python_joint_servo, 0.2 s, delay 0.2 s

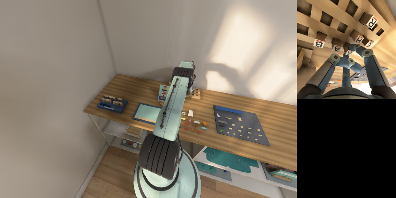R joints 96 72 42 -11 64 86, -150 -698 54, -26 -1 -97, -97 -4 26, 26, tips 0 28 102, 15 8 150, -15 8 150. Torso joints 314. Base. Head -73 46. Camera -8 133 728, 20 -67 -72, -96 -28 0
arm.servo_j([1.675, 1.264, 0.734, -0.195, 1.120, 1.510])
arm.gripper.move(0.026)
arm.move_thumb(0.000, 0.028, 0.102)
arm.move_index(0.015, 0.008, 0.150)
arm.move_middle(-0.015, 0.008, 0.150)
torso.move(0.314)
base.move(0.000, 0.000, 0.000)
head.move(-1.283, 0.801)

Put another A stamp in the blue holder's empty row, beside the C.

arm.servo_j([1.656, 1.157, 0.794, -0.190, 1.152, 1.450])
arm.gripper.move(0.011)
arm.move_index(0.010, 0.007, 0.148)
arm.move_middle(-0.010, 0.006, 0.148)
head.move(-1.281, 0.800)
